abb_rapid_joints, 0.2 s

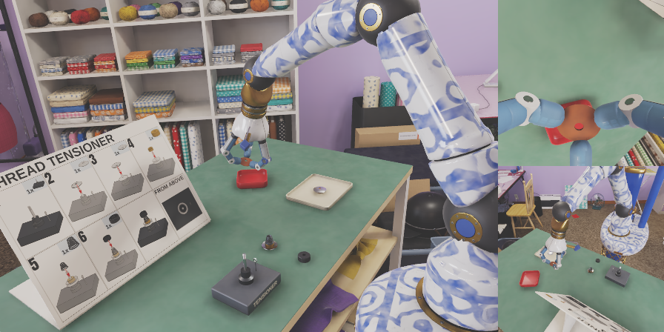R joints 28 29 6 90 -4 43 -8, 582 -234 127, 28 -13 -95, 93 -21 30, 27, tips 0 -23 133, 17 10 133, -19 11 132. Torso joints 504. Base. Camera 125 623 565, 42 -81 -42, -90 -43 -7
MoveAbsJ [28.2,29.0,5.6,90.1,-4.1,43.2,-8.1], vmax, fine, tool0;
g_MoveTo 27.4;
Set_thumb [0.0,-23.1,132.5];
Set_index [17.4,10.3,132.5];
Set_middle [-18.9,10.8,132.1];
Set_torso [504.0];
Set_base [0.0,0.0,0.0];

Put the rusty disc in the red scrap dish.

MoveAbsJ [30.5,37.7,4.1,77.2,-4.5,47.0,-7.0], vmax, fine, tool0;
g_MoveTo 12.6;
Set_thumb [0.0,-20.2,131.1];
Set_index [14.4,7.3,130.5];
Set_middle [-14.9,9.8,130.1];
